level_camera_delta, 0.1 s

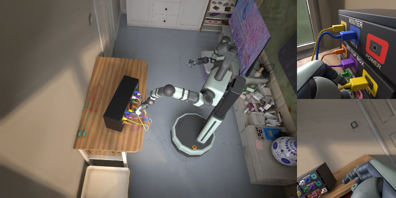R 486 1446 1364, -58 10 -81, -81 -11 57, 21, tips 13 16 104, 13 63 105, 5 37 62, -8 34 56. L -60 1555 883, -68 68 25, 31 -4 95, 0, tips 10 -37 103, 14 -44 105, 5 -38 52, -9 -36 47. Base. Camera 1658, 5 83 55, 100 -5 0

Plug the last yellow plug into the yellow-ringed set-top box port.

R499501501500500500500t500500500i500500500m500500500r500500500 L492492508501501502500t504490496i502513495m500500500r500501500 B500500500
